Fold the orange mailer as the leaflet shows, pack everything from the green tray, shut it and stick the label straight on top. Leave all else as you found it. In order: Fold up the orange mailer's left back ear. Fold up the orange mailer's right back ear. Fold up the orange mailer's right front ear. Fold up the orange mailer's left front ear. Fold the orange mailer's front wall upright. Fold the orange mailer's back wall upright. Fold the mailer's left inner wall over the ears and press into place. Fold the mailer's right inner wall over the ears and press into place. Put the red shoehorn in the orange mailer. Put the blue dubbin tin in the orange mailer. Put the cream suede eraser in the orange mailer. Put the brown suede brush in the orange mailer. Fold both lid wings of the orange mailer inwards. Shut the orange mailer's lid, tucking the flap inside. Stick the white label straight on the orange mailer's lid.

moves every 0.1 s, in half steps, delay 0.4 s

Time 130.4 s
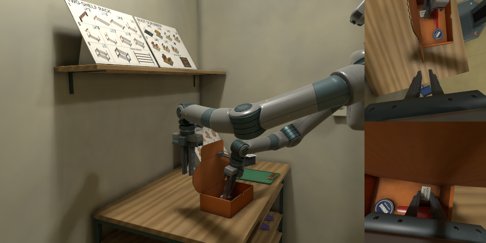C508 R553644607479596516560500580029e643573635 L504598557500600500580500440024e553531487

R503444501
R503408501
R503382501e479464529
R518384513e490466541
R544408538500500500500e517476559
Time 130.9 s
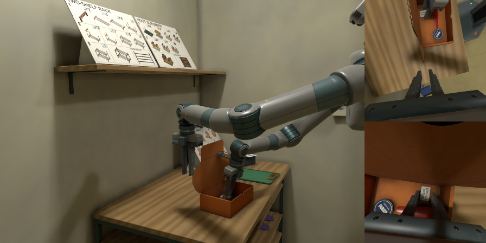C508 R553644607480597515560500580039e643573635 L504598557500600500580500440024e553531487

R572442564e548492576
R591470584e574502586
R602488593e589506589
R606496596e600502588
R606498596
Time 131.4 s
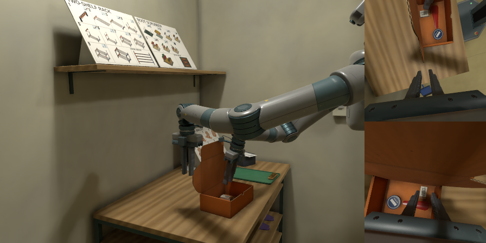C508 R557623610479596516559500580039e645567646 L504598557500600500580500440024e553531487

R606500596499498498500
R605500594
R605500594
R605498594
R604498597e613464570
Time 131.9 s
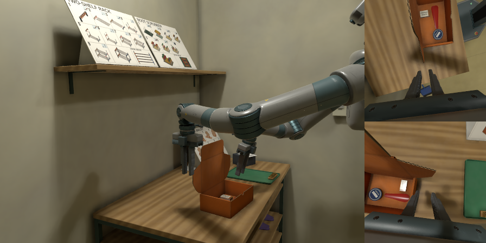C508 R577620629479596515559500580039e666568665 L504598558500600500580500440024e553531487

R604498597
R605498594502498499500
R605498594
R605498594
R603500595
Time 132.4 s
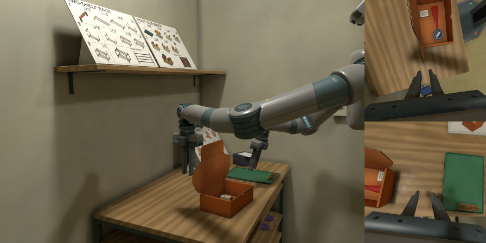C508 R596621647479597515559501581039e685564677 L505598558500600500580500440024e553531487

R603500595
R600510588500498500500
R591526581
R572542564
R545552540
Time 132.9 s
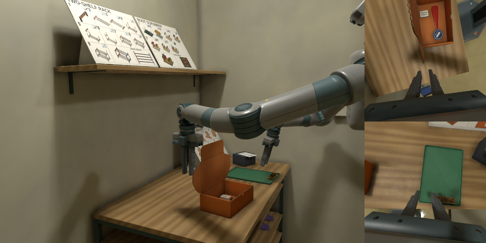C508 R618621667479597515558500581039e711553688 L505598558500600500580500440024e553531487

R524546519
hold
R504512500
hold
hold
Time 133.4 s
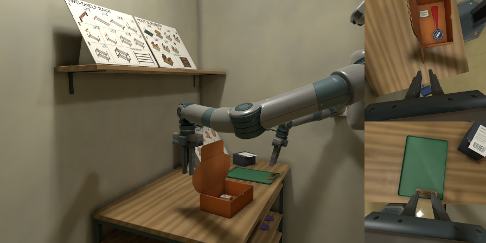C508 R635628684479597515557500582039e730543692 L505598558500600500580500440024e553531487

hold
R501496497500500500540
R501496497500500500540
R501496497500500500540
R502498499500500500536
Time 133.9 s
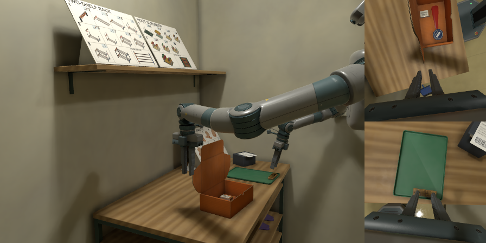C508 R636631684479597515557500582039e730543692 L505598558500600500580500440024e553531487

hold
hold
R501500497
R499516498e490508498
R498532496e487516496
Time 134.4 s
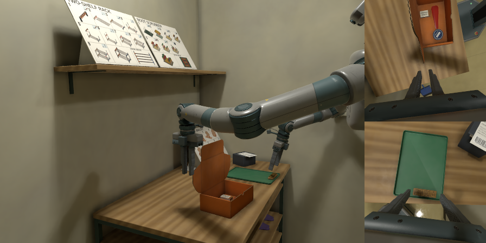C508 R636631684479597515557500582116e730543692 L505598558500600500580500440024e553531487

R498540496
R501540497
R501538497
R501536497
R501534497
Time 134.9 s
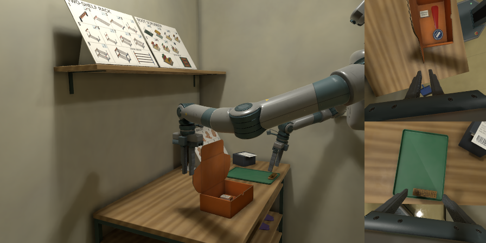C508 R635633684479597515557500582116e730544691 L505598558500600500580500440024e553531487

R504532498
R504524498
hold
hold
hold
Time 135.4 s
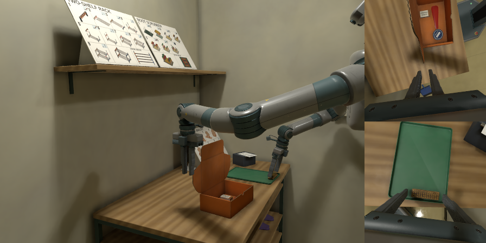C508 R635641684479597515557500582116e729548690 L505598558500600500580500440024e553531487

hold
R499496498500500500493
hold
hold
R501498497500500500493
hold
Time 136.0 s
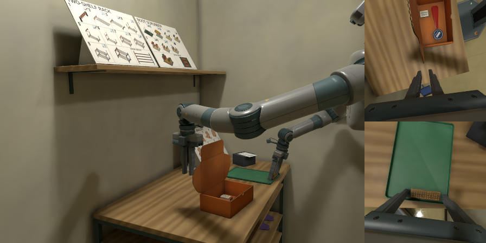C508 R636645684479597515557500582116e728550689 L505598558500600500580500440024e553531487

R501498497500500500493
hold
hold
R502492499
R502484499500500500493
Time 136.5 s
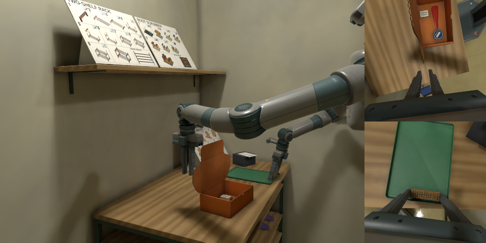C508 R635645684479597514557500582102e728550689 L505598558500600500580500440024e553531487

R502470499
R501456497
R501454497
hold
R502484499
hold
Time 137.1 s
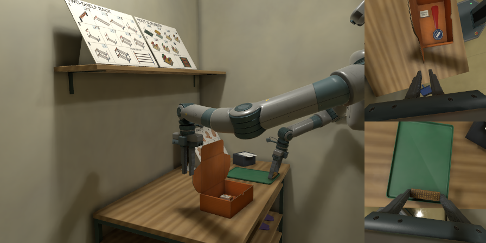C508 R635642684479597514557500582099e729548690 L505598558500600500580500440024e553531487

hold
hold
R497462495
R491428487
R470406468
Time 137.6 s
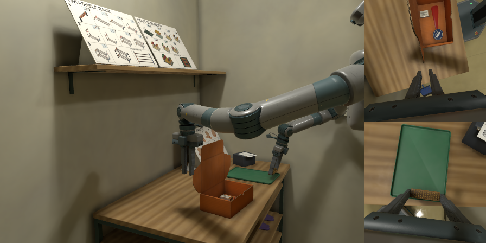C508 R635637684479597514557500582099e729546691 L505598558500600500580500440024e553531487

R449412445
R425436424
R411464411500502500500
R403484404e380570468
R400492398e373568460
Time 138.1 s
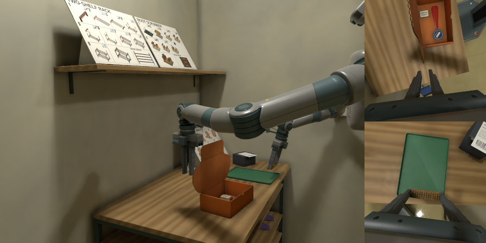C508 R632627681479597514557500582099e728543692 L505598558500600500580500440024e553531487

R400494398e370562453
R400496398e369558446
R400498398e370552441
R400498398e371544434
R398498399e374536430
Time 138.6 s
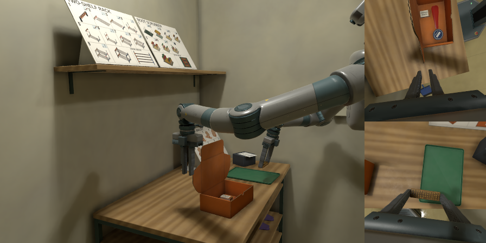C508 R613621663479597515558500581099e709555688 L504598558500600500580500440024e553531487

R399496401
R401496400
R400496398
R401496400501502502500
R401496400
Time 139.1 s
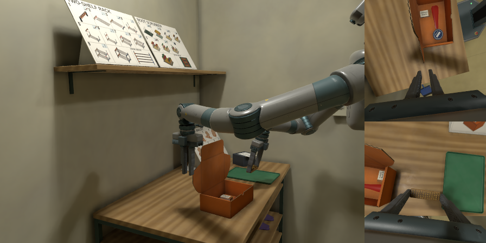C508 R592621642479597515558500581099e682565676 L504598558500600500580500440024e553531487

R401496400e391494410
R401498400
R401496400
R401496400
R401496400
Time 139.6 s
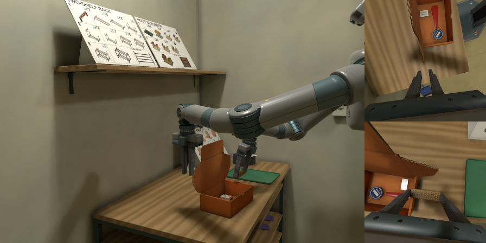C508 R569621620480597515559500581099e654569654 L504598557500600500580500440024e553531487

R405502403
R416522415
R433550431e448480408
R458578459
R481594481
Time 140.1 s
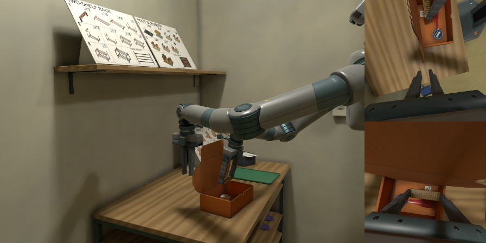C508 R550621601480597515559500581099e637566638 L504598557500600500580500440024e553531487

R497590495
R504576503
R505556502
R505542502
R504524500
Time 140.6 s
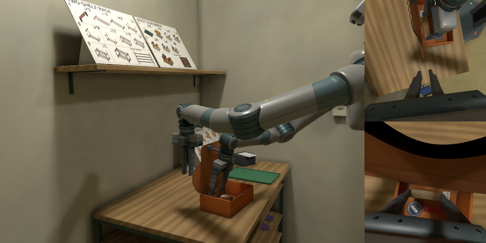C508 R538634590480597516559499581099e628563620 L504598557500600500580500440024e553531487

R503512501
hold
hold
R504498503500502500500
hold
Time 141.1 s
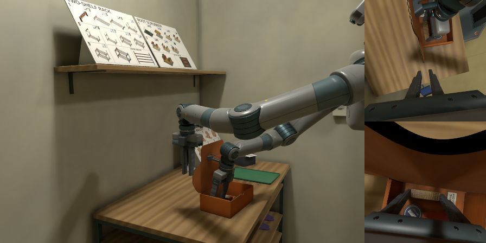C508 R538644590479597515559500581099e629566616 L504598557500600500580500440024e553531487

hold
hold
hold
hold
R505496502
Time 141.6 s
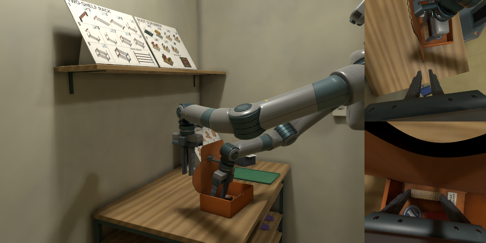C508 R538645590479597515560500580099e629567615 L504598557500600500580500440024e553531487

hold
hold
hold
R503498501500500500510
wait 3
R503492501
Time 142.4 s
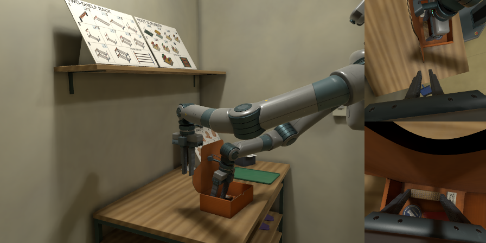C508 R539645590479597515560500580100e630567616 L504598557500600500580500440024e553531487

R506464499
R510430497e492484524
R512398496e488476533
R518382495499500498500e485470537
R543386500493500490500
R572404508486500482500
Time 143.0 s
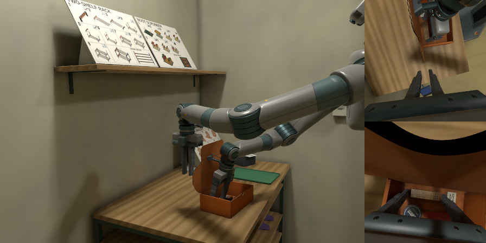C508 R539642590479597515560500580109e630566617 L504598557500600500580500440024e553531487

R593426515483500475500
R605446520481500472500
R595462518482500473500
R578474516484500477500e517498541
R549484508e506492529
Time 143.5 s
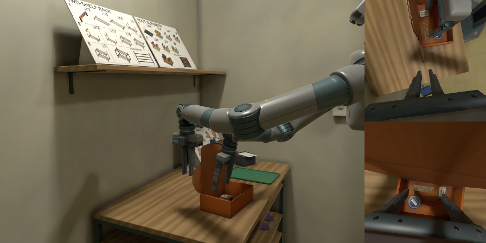C508 R545622589482598512560501580109e629563625 L504598557500600500580500440024e553531487

hold
R512496501
hold
hold
hold
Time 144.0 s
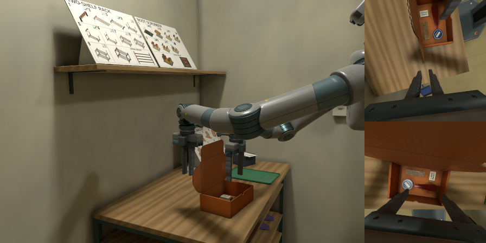C508 R562614593499600500560501580109e635564636 L504598557500600500580500440024e553531487

R514484513500490500460e499482523 L504496503500500500520
R524474528500480500460e502466551
R535472545500468500460e508450581 L505496502
R545482556499460498475e519454589
R550488562499454498500e530464584
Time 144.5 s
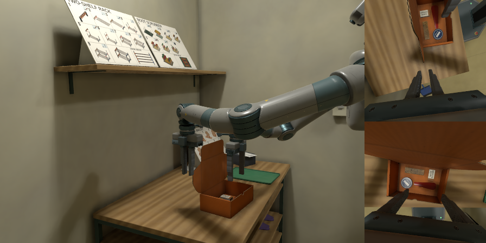C508 R563614593500600500559500580107e634564636 L504598557500600500580500440026e553531487

R554490565499452498500
R553492563499452498500
R551492564499454498500
R551492564499454498500
R552492566499452498500
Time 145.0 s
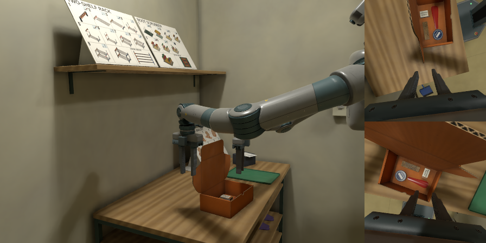C508 R570610603500600500537500593044e637556651 L505598558500600500580500440044e553531487

R550492566500452500500
R549492565500452500500
R541490562500454500500
R530488559499454498500
R514486553499454498500
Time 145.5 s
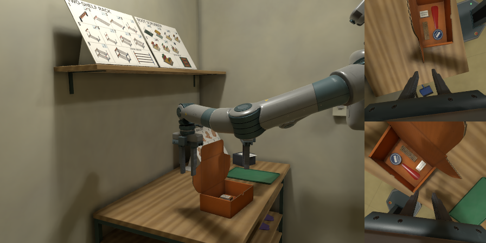C508 R580609616500600500504500600044e647553665 L505598558500600500580500440044e553531487

R499484550499452498500
R483480545500452500500
R470478542500452500500
R459474539500454500500
R452472538500454500500
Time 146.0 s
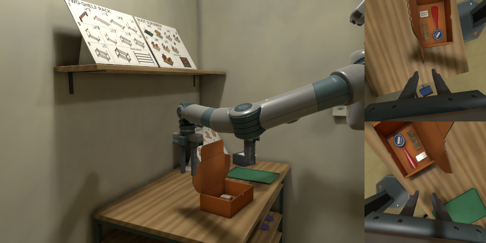C508 R586607629500600499470501595044e656548675 L505598558500600500580500440044e553531487

R447472536500454500500
R447474536501454502500
R450474535501456502500
R457476529501460502500
R472482519501472502500
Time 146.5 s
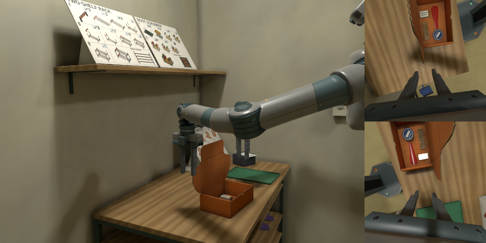C508 R577602638501600499437502578044e652539678 L505598558500600500580500440044e553531487

hold
hold
hold
hold
hold
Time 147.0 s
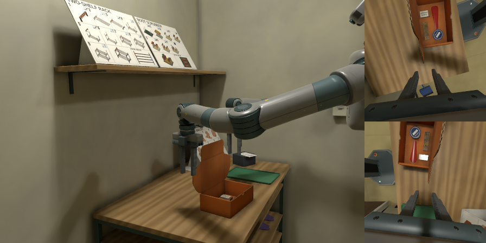C508 R569598643501600500420501560044e648534676 L505598558500600500580500440044e553531487

hold
R502500499
L504498498
R502500499
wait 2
R485504479499500498500 L516504519499500498500
R468510456 L532510540498498496500
R455516440497500499500e442502449 L544516554
R455518440 L545518558
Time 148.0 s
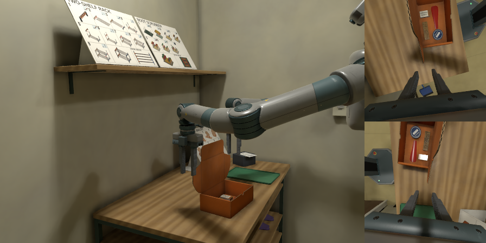C508 R569598644501600500420501559044e647534676 L505598557500600500580500440044e553531487

R460516444 L543516552
R468512451500500500500 L537512546
R481506467 L526506529
R491502482
hold
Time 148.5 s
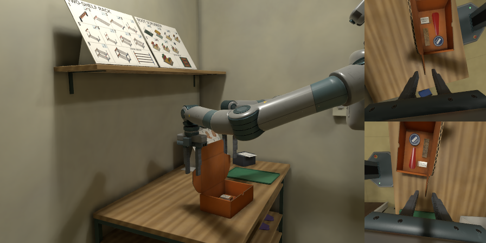C508 R562601635502600499420502559044e640535670 L511601566502600499581498441044e553533492

hold
L503498501
hold
R502498499500500500460 L503498501500500500460
R503498501500500500460 L502498499500500500460
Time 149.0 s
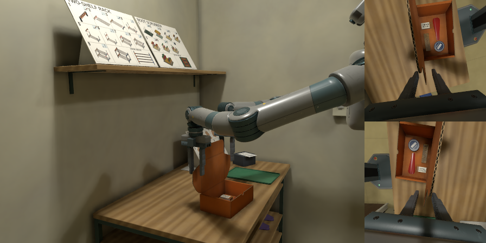C508 R558603629502600499420502559044e635535664 L515603571502600499581498441044e554535496

R503498501500500500464 L502496499500500500460
hold
hold
hold
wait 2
R507498496501508502500 L505498497501492502500
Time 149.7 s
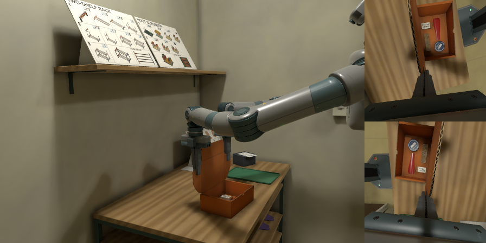C508 R558603629502600499420502559002e635535664 L515603571502600499581498441002e554535497

R510498493502524504500 L511498494502478504500
R514498488503536505500 L516498492503464505500
R517498485503544505500 L520498490503456505500
R517498485503546505500 L522498491505454504500
R516498483503548505500 L522498491505452504500
R514500484501548506500 L523500493505452504500
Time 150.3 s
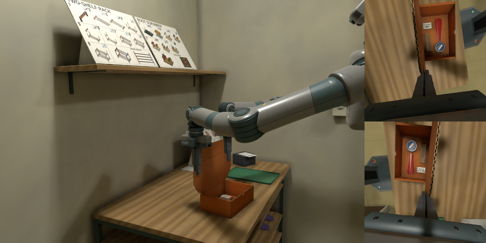C508 R559603629500600500426500568002e636537665 L516603570500600500586500449002e555536494

R513500482501548506500 L523500493506452503500
R513500482501548506500 L524500494506452503500
R512500480502548508500 L524500494506452503500
R512502480500548509500 L523500497508452503500
R512502480501546511500 L523502497508452503500e510518484
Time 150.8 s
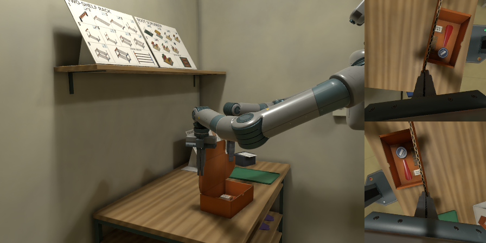C508 R562603625496600503453496588002e639541665 L520603568496600503598504481002e556540488

R511502478501546511500 L524502499509452504500
R510502479501546511500 L524502499509454504500
R509504478499548512500e503522489 L522502500511454503500
R507502478499548512500 L523500501510454502500
R505502479497546511500 L521502502510452502500
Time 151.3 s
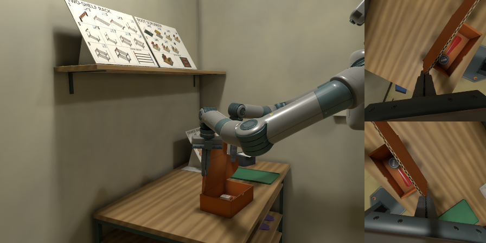C508 R563603622492600506482493598002e640544664 L523603568492600506599507512002e558544485

R503502480497546511500 L522502504511452499500
R503504480497546511500 L521502505511454499500
R503504480497546513500 L521502505512454501500
R503504480497546513500 L521502505513454500500
R502504481496546513500 L521502505513454500500
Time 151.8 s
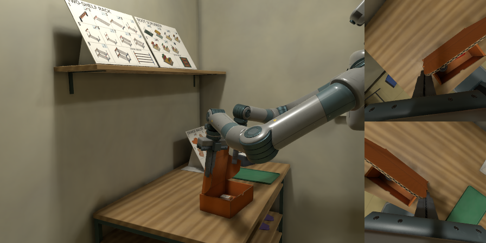C508 R565604618487599510520493598002e641550661 L528604568487599510587507548002e561550480

R502504481497546515500 L521504505514456502500
R502506483498544517500 L519504506514456502500
R506510481502538521500 L521510502519462506500
R512516480508530529500 L525514496524470517500
R520524478517518534500 L528522488527482526500
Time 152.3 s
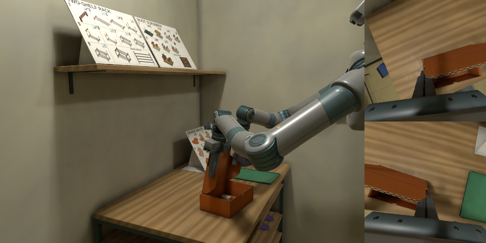C508 R565605614483598513549497587002e642555658 L531605568483598513569502572002e564555479

R525528478524508537500 L530526484528492533500e553540419
R527530479526500536500 L528530484527500535500
R527534482528496537500e535534493 L525532483526502538500
R524536485530496536500 L521534485526504538500
R522538486530496536500 L519536485525504539500
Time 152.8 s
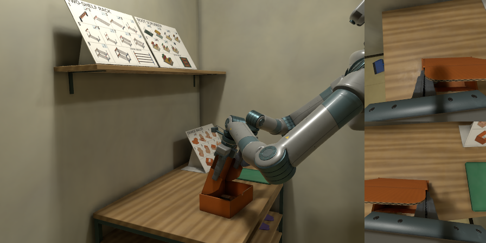C508 R566608611469592524567504574002e646563653 L535608568468592524551496586002e571563472

R521540489530496536500 L519536488525504539500
R518542491530496536500 L515538490525502539500
R516542492529496535500e526534476 L515538490525502539500
R516542492530496532500e520530474 L513538491522502538500
R514532493523496527500 L512530492517502532500
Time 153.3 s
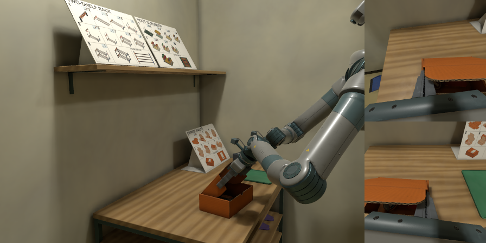C508 R571616607444571543565506576002e654573650 L539616564444571543555494583002e589573452

R511522494 L509518495
R508510498505498506500
R504504500 L504500503501500502500
R503496501497498495500 L501494502495500496500
R501486502492498484500 L499482503486500487500
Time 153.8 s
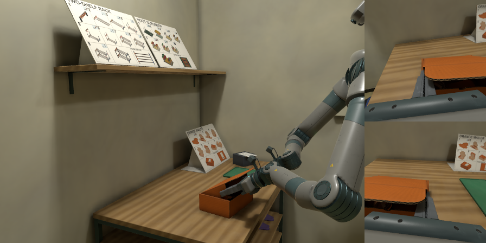C508 R573623606430549552562505578002e658578646 L542623563430549553558495582002e604581445

R500476504484496474500 L496472505479502477500
R497470506480496470500 L495464507476502472500
R495468507476498467500e477464530 L493464508475500470500e413454536
R493468508476498467500e474464529 L493464508475500470500
R495472507480498474500e478470523 L496470509481500476500
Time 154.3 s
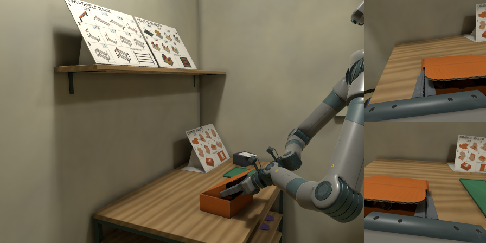C508 R573622606433554551562503578002e658577647 L541622562433554551558496581002e601579445

R497482504487498484500 L498480505
R501492502
hold
hold
hold
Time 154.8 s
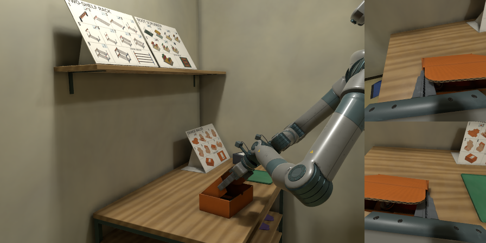C508 R571616607445572542562502579002e654571651 L539616564446573541558497582002e586571452

R502498499497500499518 L504496503501500502518
hold
hold
hold
R506494499 L504494498
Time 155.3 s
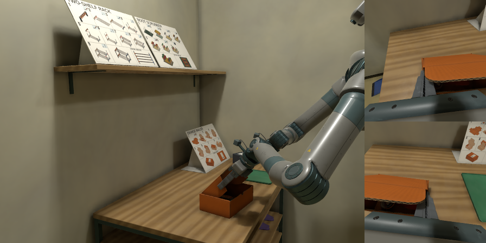C508 R572616607445573541562502579013e654571652 L540616564446574541558497582013e586571453

R524472485502500499500 L517472485498504501500
R543446473 L533446472496508502500
R559432479497496499500 L552422462496510502500
R568434496490490498500e524484542 L568412462495508498500
R570454536479482499500e570472592 L583408473493506495500
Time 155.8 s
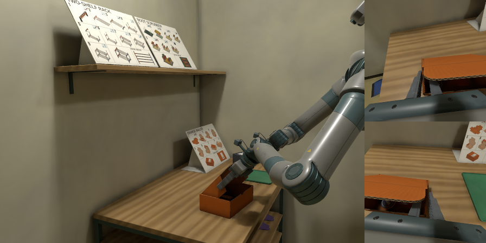C508 R572614607445573540562502579020e653571652 L540615563446573541558497581020e586571452

R565472570471476501500e616456634 L592410491492504493500
R550486589465472502500e644440648 L591416523492502493500
R532490585464472505500e644430635 L582426545
R517492559473480505500 L556448543
hold
